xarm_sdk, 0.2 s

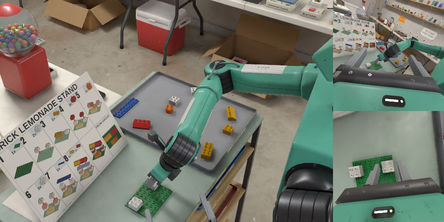R 522 84 40, 45 -4 -89, -11 -99 -1, 46. L 326 342 328, 63 -77 -7, -75 -63 21, 110. Camera 118 803 1029, 34 -68 -65, -89 -46 1
right.set_servo_cartesian([522.1, 84.1, 40.2, -179.5, -26.6, -6.6])
right.set_gripper_position(353)
left.set_servo_cartesian([326.4, 341.8, 327.7, 108.6, -77.3, 21.1])
left.set_gripper_position(850)

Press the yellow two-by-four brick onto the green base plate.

right.set_servo_cartesian([512.2, 61.5, 63.7, -179.3, -26.0, -5.2])
right.set_gripper_position(366)
left.set_servo_cartesian([326.1, 341.7, 327.7, 108.7, -77.4, 21.0])
